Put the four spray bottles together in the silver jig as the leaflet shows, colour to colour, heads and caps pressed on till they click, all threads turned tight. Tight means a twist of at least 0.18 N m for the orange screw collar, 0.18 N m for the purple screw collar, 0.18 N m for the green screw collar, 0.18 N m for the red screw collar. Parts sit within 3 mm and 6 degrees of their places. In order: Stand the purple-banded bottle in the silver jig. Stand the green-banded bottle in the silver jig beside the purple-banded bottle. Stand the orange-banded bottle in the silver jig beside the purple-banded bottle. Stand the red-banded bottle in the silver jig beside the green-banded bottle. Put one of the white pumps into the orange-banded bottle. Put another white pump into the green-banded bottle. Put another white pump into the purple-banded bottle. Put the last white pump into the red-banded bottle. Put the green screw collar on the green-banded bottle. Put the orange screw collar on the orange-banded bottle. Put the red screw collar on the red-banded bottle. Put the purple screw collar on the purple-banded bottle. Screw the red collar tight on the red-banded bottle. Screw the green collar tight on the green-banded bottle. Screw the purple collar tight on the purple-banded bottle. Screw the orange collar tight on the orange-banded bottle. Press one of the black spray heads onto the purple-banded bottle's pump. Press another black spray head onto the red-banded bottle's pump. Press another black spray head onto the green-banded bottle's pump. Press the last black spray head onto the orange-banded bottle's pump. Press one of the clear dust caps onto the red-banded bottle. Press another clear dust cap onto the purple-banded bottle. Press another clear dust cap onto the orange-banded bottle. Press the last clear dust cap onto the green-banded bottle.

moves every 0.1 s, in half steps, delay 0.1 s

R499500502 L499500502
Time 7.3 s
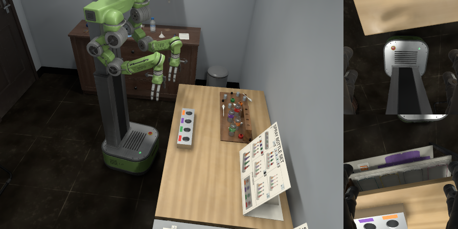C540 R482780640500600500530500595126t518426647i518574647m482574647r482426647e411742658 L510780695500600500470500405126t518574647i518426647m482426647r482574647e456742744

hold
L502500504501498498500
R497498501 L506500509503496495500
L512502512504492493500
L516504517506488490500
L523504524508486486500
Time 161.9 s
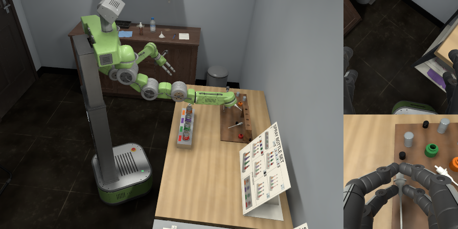C540 R596795638508564576599501489000t518492646i518504646m482509647r482489647e514744593 L497788732550581531552500414126t518574647i518426647m482426647r482574647e401770687

Ri500496498
Rt500502499
R494500501500502500500
R482502503500512500500
R468502506500524500500
R459504510500528500500
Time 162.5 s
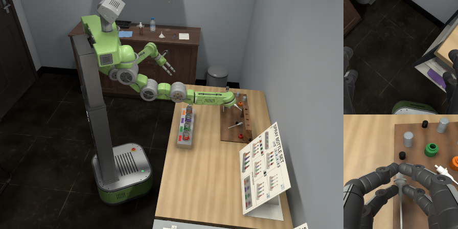C540 R595795638511564576599501485000t518491646i518504646m482509647r482489647e510747593 L497788732550581531552500414126t518574647i518426647m482426647r482574647e400770687

R450506512500534500500e403576513
R442514514500542500500e389592516 Le503500502
R438518516500546500500
R439522514502546501500
R445528513502542501500
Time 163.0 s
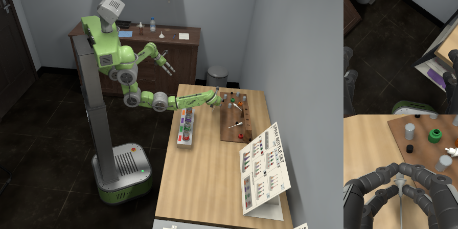C540 R582798641537565567587500451000t518491646i518504646m482509647r482489647e482768597 L497788732550581531552500414126t518574647i518426647m482426647r482574647e401770687

R467528508500526500500
R489522503
R498520499
R498518499t500502499
R498508499501500498500t500499499i500501499m500497498r500504498
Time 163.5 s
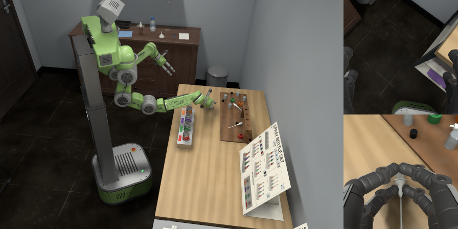C540 R575806642549565558576501435000t518491646i518504646m482509647r482489647e468775599 L497788732550581530552500414126t518574647i518426647m482426647r482574647e401770687

Rt500492500i500510500m500505499r500497499
Rt500489501i500516501m500510500r500492500
R497498501t500490501m500510500r500492500
Rt500495500
Rt500499500i500503500m500503500
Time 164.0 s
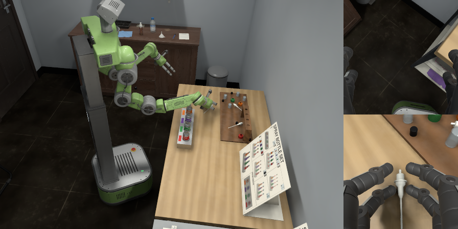C540 R575806642550564558576501435022t518480647i518518647m482518647r482482647e467775599 L497788732550581530552500414126t518574647i518426647m482426647r482574647e401770687

hold
hold
Rt500501500i500499500
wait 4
R501498498
hold
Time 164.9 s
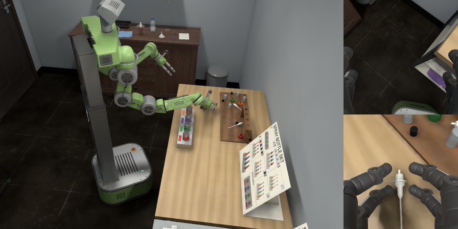C540 R575806642550564558576501435022t518481646i518519647m482519647r482481647e468775599 L497788732550581530552500414126t518574647i518426647m482426647r482574647e401770687

R498500499
hold
hold
R498484499
R500472500499500502500
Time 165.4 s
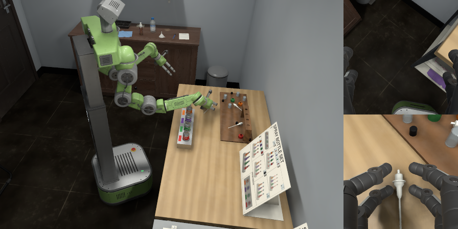C540 R575806642550564558576501435022t518481646i518519647m482519647r482481647e468775599 L497788732550581530552500414126t518574647i518426647m482426647r482574647e401770687

R501462503493500507500
R502458508483498513500t500497500i500503500m500503500r500497500
R507470516466498528500
R512488522449498544500i500503500
R514494523444498545500t500499500
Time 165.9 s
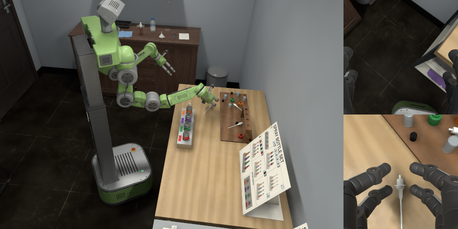C540 R576799644537581545576501435027t518478647i518521647m482522647r482478647e482762604 L497788732550581531552500414126t518574647i518426647m482426647r482574647e401770687

R512498522448498543500
R511498521452498539500
R507496519458498533500
R503494514469498523500
R500494507485498509500
